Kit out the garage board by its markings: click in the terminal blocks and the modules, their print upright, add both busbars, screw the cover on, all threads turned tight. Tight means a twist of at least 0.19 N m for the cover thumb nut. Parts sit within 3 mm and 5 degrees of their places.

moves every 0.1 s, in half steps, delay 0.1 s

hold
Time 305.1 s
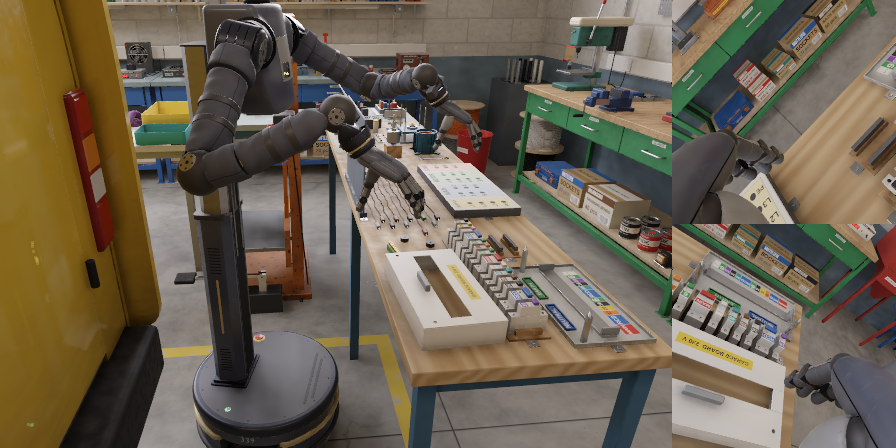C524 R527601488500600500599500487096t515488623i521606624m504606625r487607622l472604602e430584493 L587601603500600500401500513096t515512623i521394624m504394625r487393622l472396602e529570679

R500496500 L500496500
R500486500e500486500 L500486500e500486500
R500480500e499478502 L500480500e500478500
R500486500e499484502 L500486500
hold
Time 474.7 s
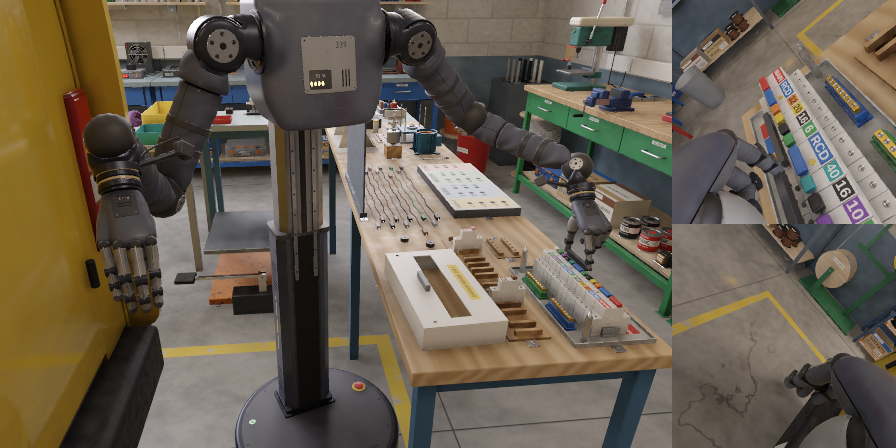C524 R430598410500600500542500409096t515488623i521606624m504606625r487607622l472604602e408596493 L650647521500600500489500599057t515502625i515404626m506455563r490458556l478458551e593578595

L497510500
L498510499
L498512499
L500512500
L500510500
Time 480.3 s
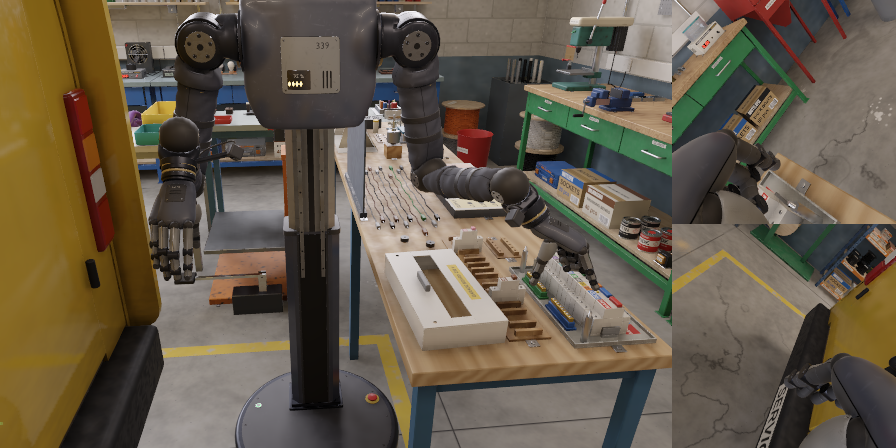C524 R431608449500600500505500400096t515488623i521606624m504606625r487607622l472604602e409603534 L610630458513599495410514542067t515509624i515398625m506456574r491460566l479461559e559603549

L500500500 B500500434
B500500441
B500500449
L502500501 B500500460
B500500472
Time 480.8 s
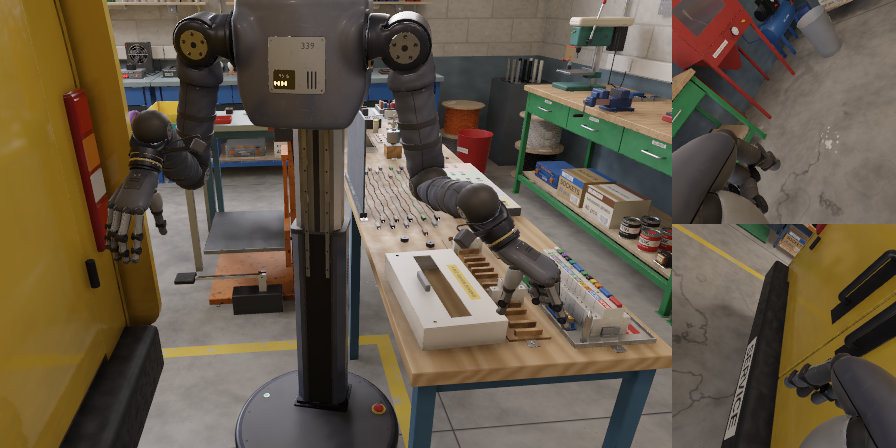C524 R409608463500600500482500402096t515488623i521606624m504606625r487607622l472604602e406603553 L585630432511599492422514561067t515509624i515398625m506456574r491460566l479461559e556603531

R503500500 L503500503 B500500485
R504500498
B500500499
L503500500 B500500498
B500500496
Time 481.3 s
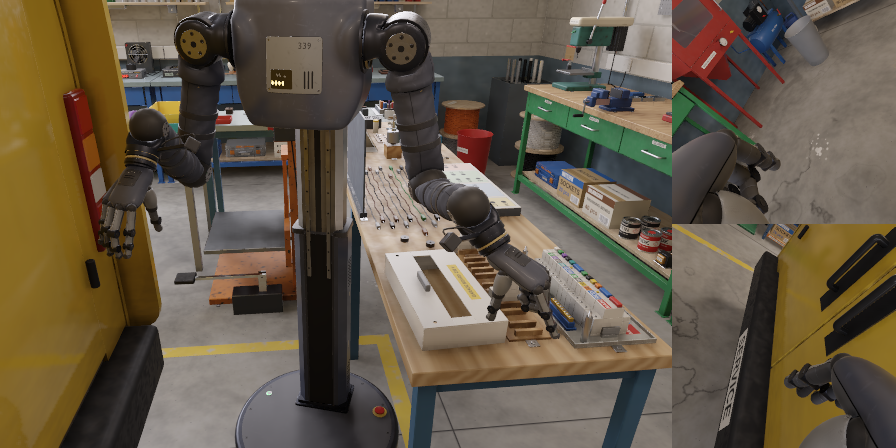C524 R406608466500600500478500402096t515488623i521606624m504606625r487607622l472604602e407603557 L581630428511599492425514565067t515509624i515398625m506456574r491460566l479461559e554603527

B500500494
B500500492
B500500491
B500500490
B500500489
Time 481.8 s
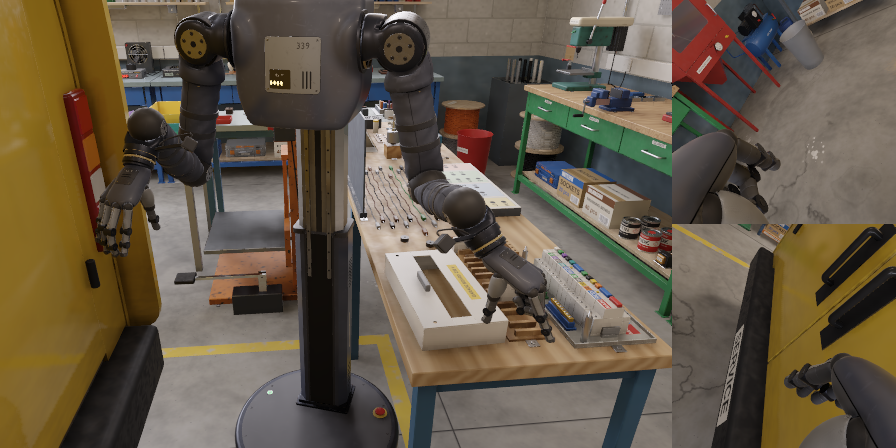C524 R403608468500600500476500403096t515488623i521606624m504606625r487607622l472604602e407603559 L577630425511599491427514567067t515509624i515398625m506456574r491460566l479461559e554603525

B500500487
B500500486
B500500486
B500500485
B500500484
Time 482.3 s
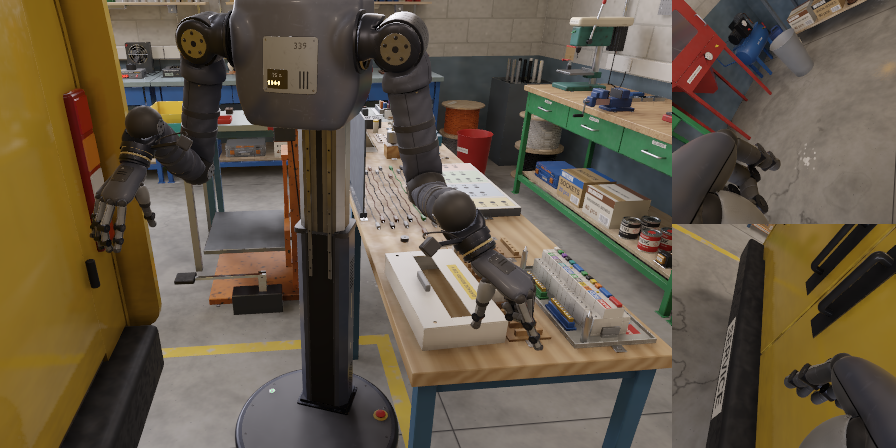C524 R399608473500600500471500404096t515488623i521606624m504606625r487607622l472604602e407603563 L571630421510599491430514570067t515509624i515398625m506456574r491460566l479461559e552603522

B500500484
B500500484
B500500483
B500500482
B500500482
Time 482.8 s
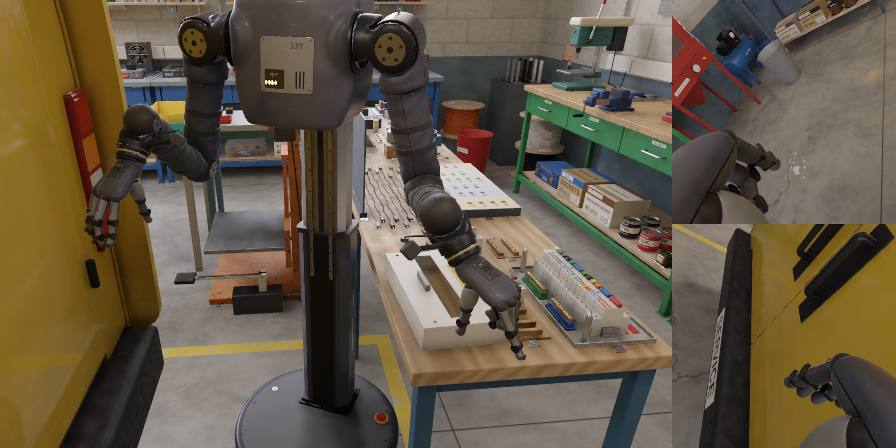C524 R394608478500600500465500406096t515488623i521606624m504606625r487607622l472604602e408603567 L562630415510599490435514574067t515509624i515398625m506456574r491460566l479461559e550603518

B500500483
B500500483
B500500483
B500500483
B500500484
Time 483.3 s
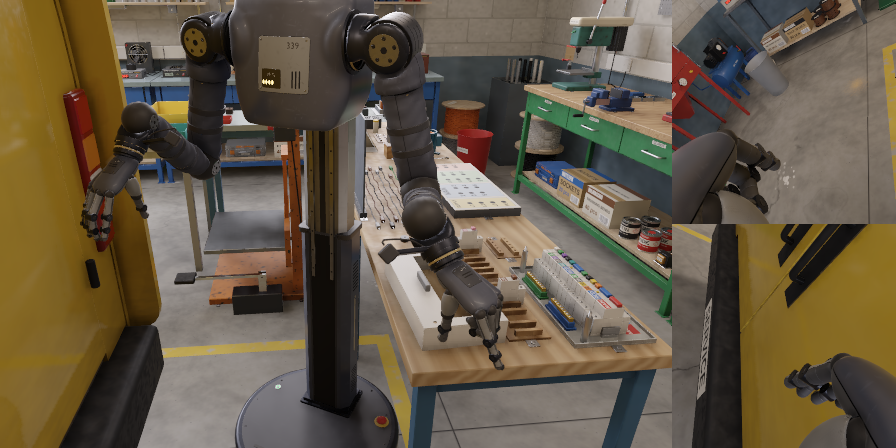C524 R389608484500600500459500409096t515488623i521606624m504606625r487607622l472604602e409603572 L553630410509599490440514579067t515509624i515398625m506456574r491460566l479461559e548603513

B500500485
B500500486
B500500487
B500500488
B500500489
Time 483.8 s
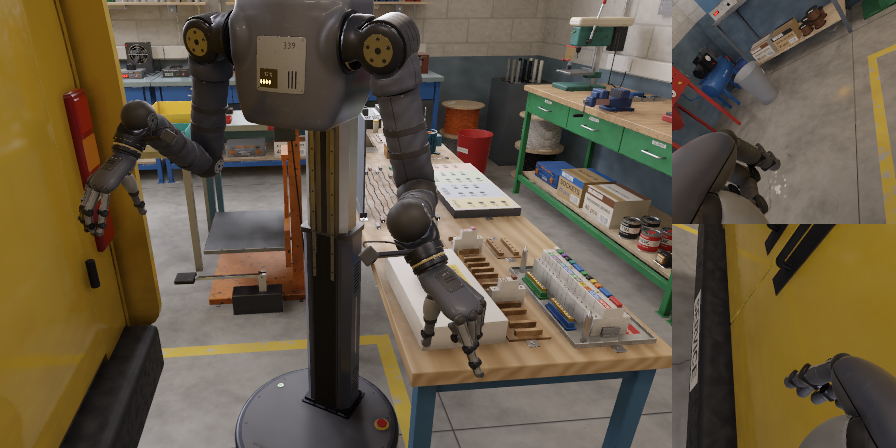C524 R386608490500600500454500411096t515488623i521606624m504606625r487607622l472604602e410603577 L545630407508599489444514582067t515509624i515398625m506456574r491460566l479461559e546603510

B500500490
B500500492
B500500493
B500500494
B500500496
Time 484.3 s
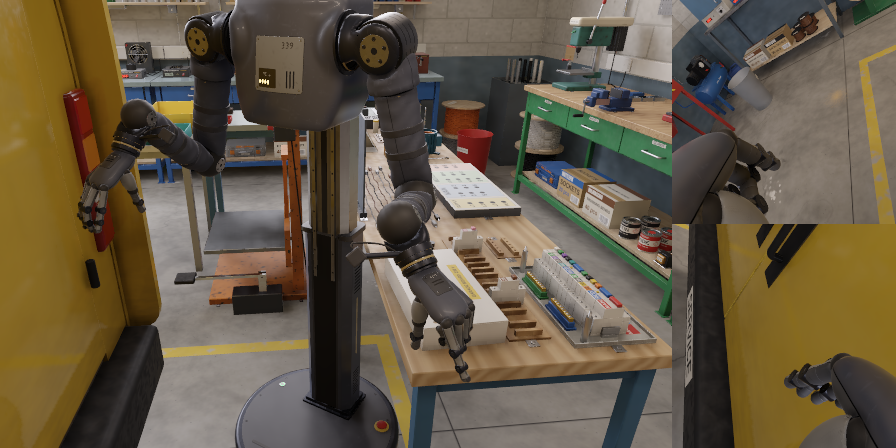C524 R384608493500600500451500413096t515488623i521606624m504606625r487607622l472604602e411603579 L540630405508599489447514584067t515509624i515398625m506456574r491460566l479461559e544603508

B500500497
hold
hold
hold
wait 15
B502500501
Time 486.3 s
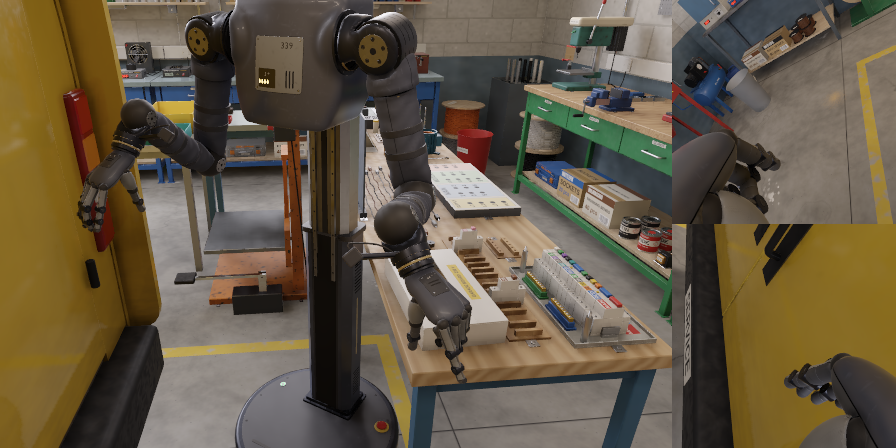C524 R383608494500600500450500413096t515488623i521606624m504606625r487607622l472604602e412603580 L539630405508599489448514584067t515509624i515398625m506456574r491460566l479461559e544603507

B511500504
B524500509
B537500514
B548501518
B556501522
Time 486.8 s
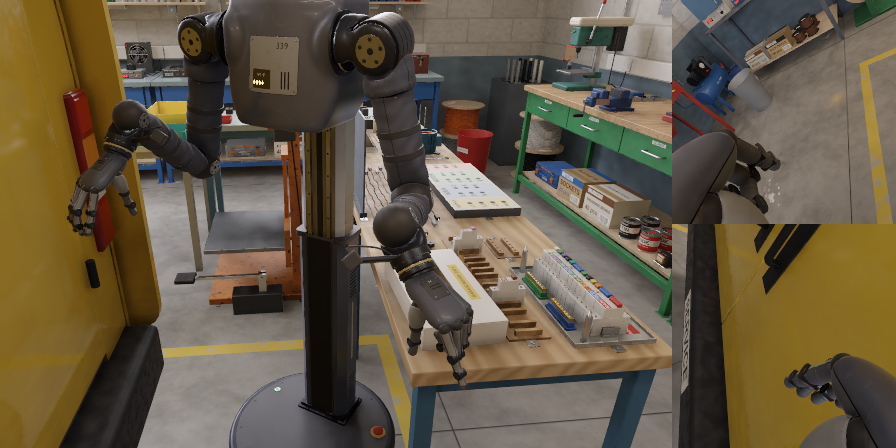C524 R381608484500600499452500412096t515488623i521606624m504606625r487607622l472604602e406603570 L538629399508599488446514583067t515509624i515398625m506456574r491460566l479461559e540603500

B560501522
L503500500 B560501522
B557501522
B551501519
L500500503 B541501515
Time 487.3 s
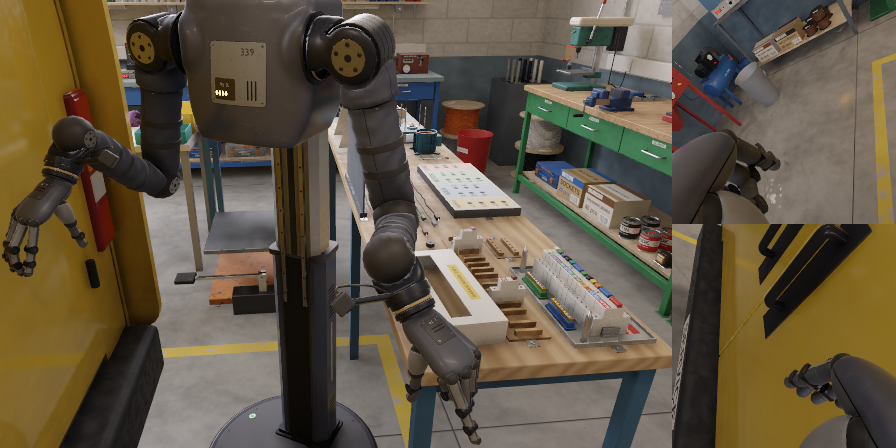C524 R371608446500600500460500408096t515488623i521606624m504606625r487607622l472604602e390603535 L536630374509599490439514578067t515509624i515398625m506456574r491460566l479461559e530603477

B529501510
B516500505
B505500503
B499500508
B498500518
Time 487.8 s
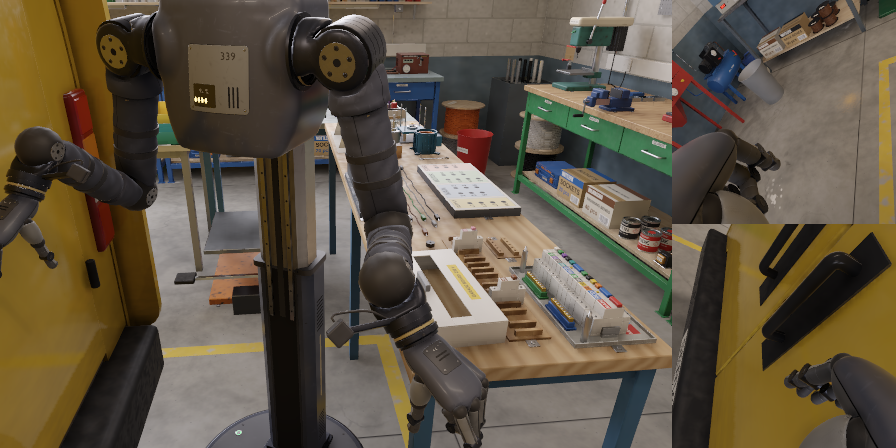C524 R368609429500600501463501407096t515488623i521606624m504606625r487607622l472604602e384603519 L535631364510599490436514576067t515509624i515398625m506456574r491460566l479461559e525603467

B500500529
L501502496 B501500539
R501502493 B500500547
L503500500 B500500555
B500500561
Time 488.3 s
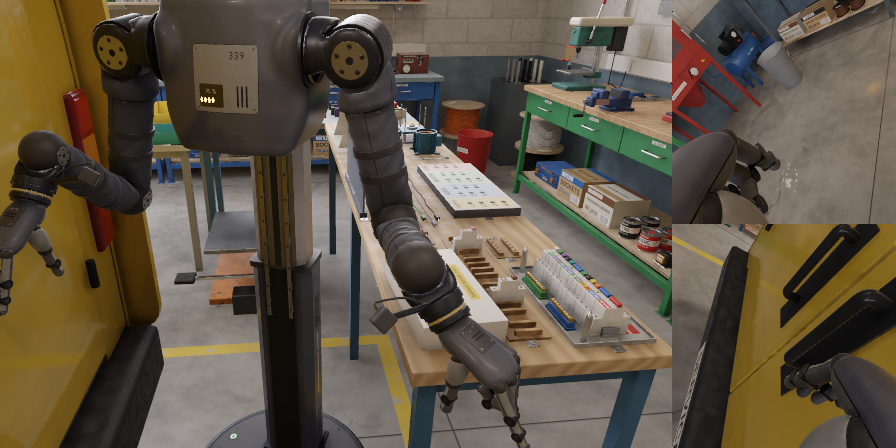C524 R378609420500600500474500403096t515488623i521606624m504606625r487607622l472604602e383603511 L552630374511599491428514568067t515509624i515398625m506456574r491460566l479461559e529603475

B500500567
B500500572
R501500498 B500500576
L500500500 B500500578
B500500579
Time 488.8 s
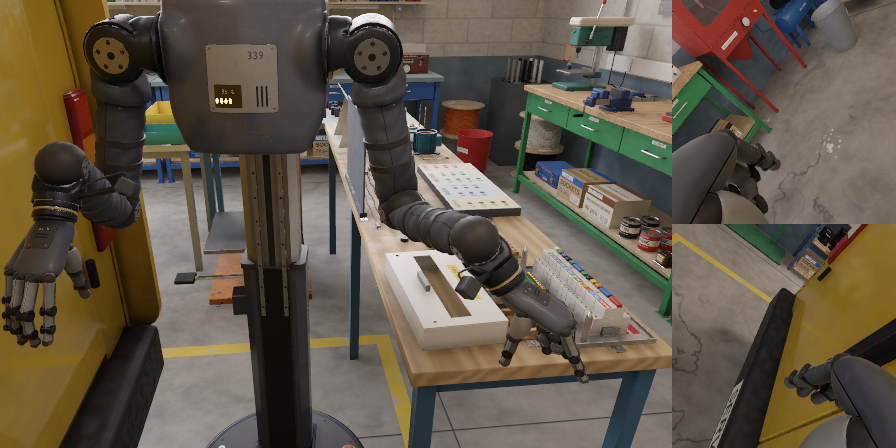C524 R403608402500600500500500400096t515488623i521606624m504606625r487607622l472604602e384603490 L582630403513599494413514546067t515509624i515398625m506456574r491460566l479461559e534603494

B500500579
B500500579
R500500500 L500500500 B500500576
B500500573
B500500568
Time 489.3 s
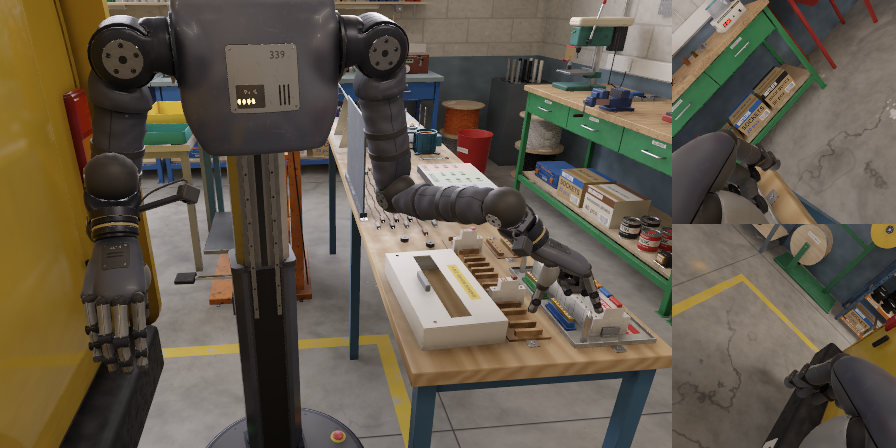C524 R436608389500600500530500405096t515488623i521606624m504606625r487607622l472604602e391603468 L606630444514599498403514518067t515509624i515398625m506456574r491460566l479461559e534603517

B500500562
B500500555
R497500500 L498498499 B500500547
B500500539
L500500497 B500500530
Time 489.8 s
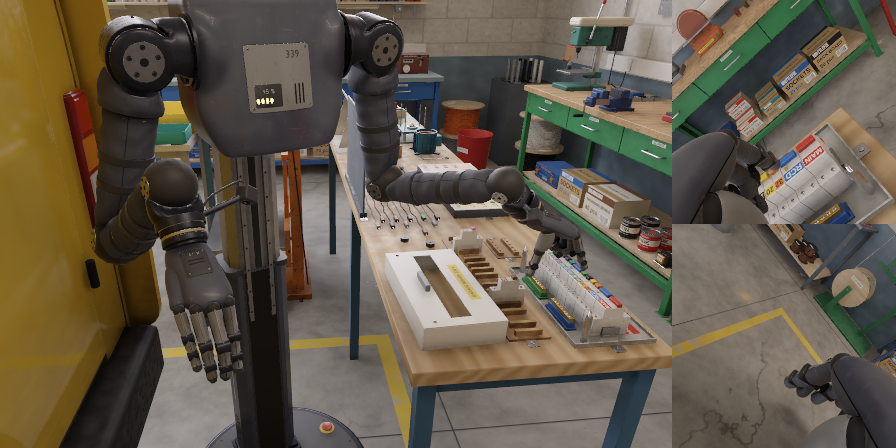C524 R462608387500600500551500414096t515488623i521606624m504606625r487607622l472604602e401603453 L616630479514599501401514496067t515509624i515398625m506456574r491460566l479461559e529603533

L500500497 B500500520
B500500510
R497500500 L498500499
hold
L498500499
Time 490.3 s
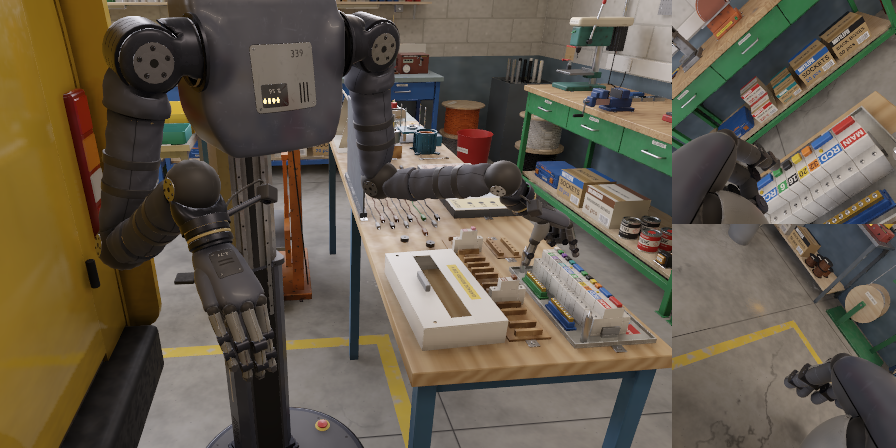C524 R470608387500600500557500418096t515488623i521606624m504606625r487607622l472604602e404603450 L617630489514599502402514489067t515509624i515398625m506456574r491460566l479461559e527603537

hold
hold
hold
Le511496515
Le533486539
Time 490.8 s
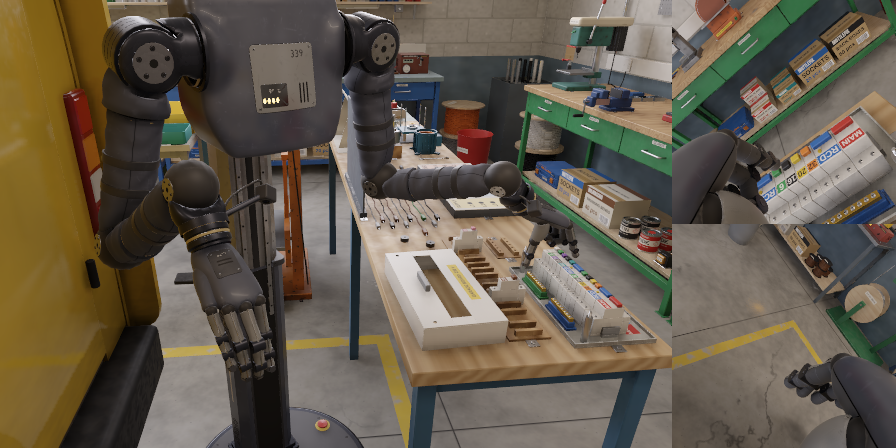C524 R469608387500600500557500418096t515488623i521606624m504606625r487607622l472604602e404603450 L617630489514599502402514489067t515509624i515398625m506456574r491460566l479461559e527603537

Le548476554
Le554470557
Le557466554
Le559462548
Le560458544
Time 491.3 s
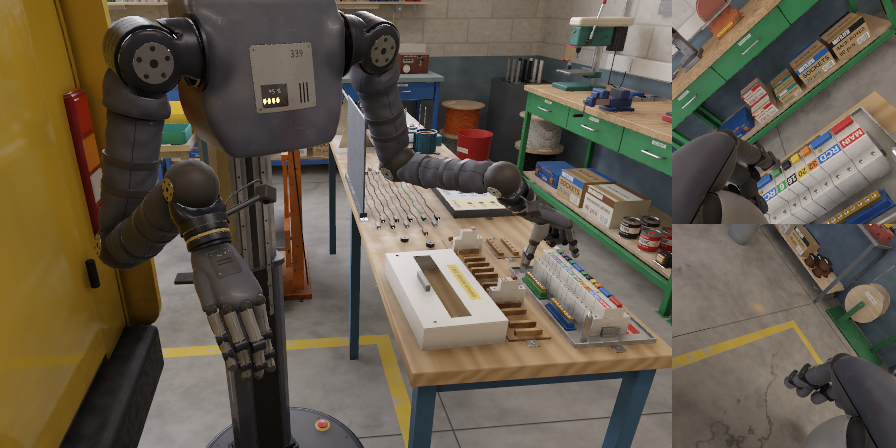C524 R469608387500600500557500418096t515488623i521606624m504606625r487607622l472604602e404603450 L617630489514599502402514489067t515509624i515398625m506456574r491460566l479461559e539597550

Le560454538
Le551458530
hold
hold
hold
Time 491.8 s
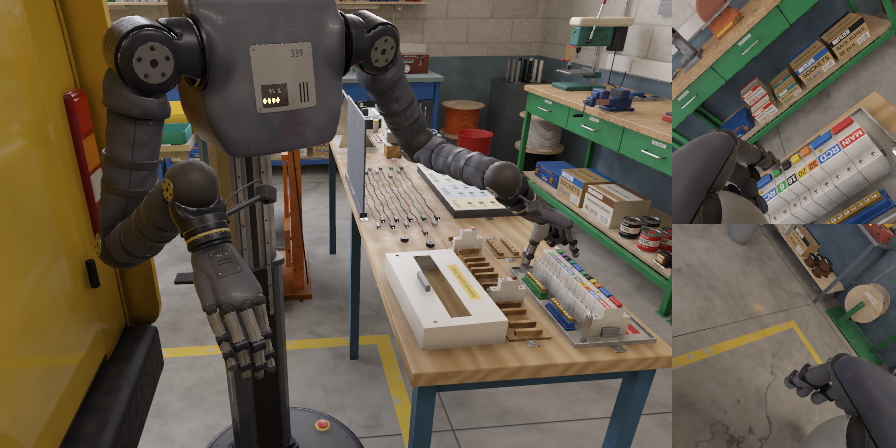C524 R469608387500600500557500418096t515488623i521606624m504606625r487607622l472604602e404603450 L617630489514599502402514489067t515509624i515398625m506456574r491460566l479461559e552587559

L476502503t500502499i500498499
L449506507500498497500t500503499i500497499
L420510513501498496500e457506526
L400512515501498493500i500496499e446504533
L391514517501498493500
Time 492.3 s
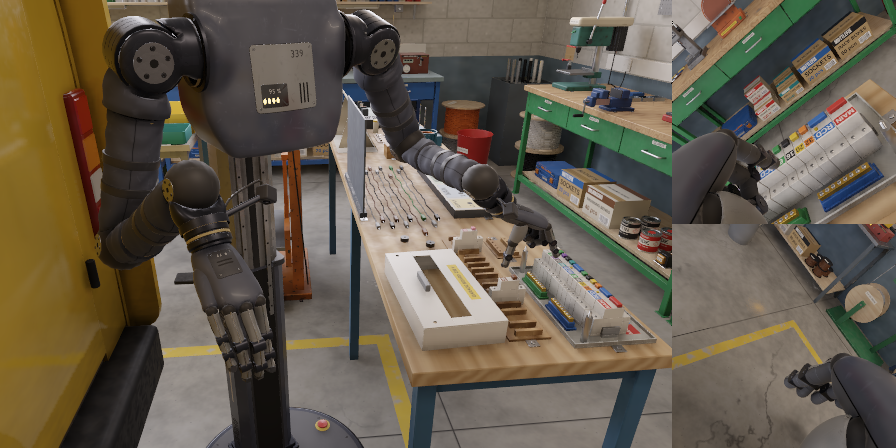C524 R469608387500600500557500418096t515488623i521606624m504606625r487607622l472604602e404603450 L604632491516599503402516488071t515512623i515396624m506456574r491460566l479461559e546588562

L391516517500498494500
L392516516501498496500
L392516516501498496500e435500521
L392516516501498496500e436496519
L392516516501498496500e433494517
